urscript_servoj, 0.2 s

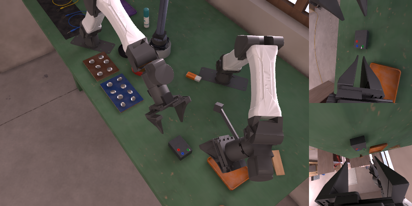R joints 55 36 77 17 90 2, 394 179 86, 44 63 -64, -80 59 4, 75. L joints -18 32 82 71 54 23, 431 299 86, 12 -58 -80, -65 57 -51, 13. Camera 850 285 869, -54 -20 -82, -34 94 0
servoj([0.9557, 0.6312, 1.3442, 0.2921, 1.5623, 0.0419]) # right
rq_move(0) # right
servoj([-0.3137, 0.5660, 1.4229, 1.2357, 0.9359, 0.4089]) # left
rq_move(211) # left

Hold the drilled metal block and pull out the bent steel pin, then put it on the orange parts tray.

servoj([0.9752, 0.6930, 1.2625, 0.2937, 1.5679, 0.0063]) # right
servoj([-0.3107, 0.5966, 1.3933, 1.2556, 0.9206, 0.4294]) # left
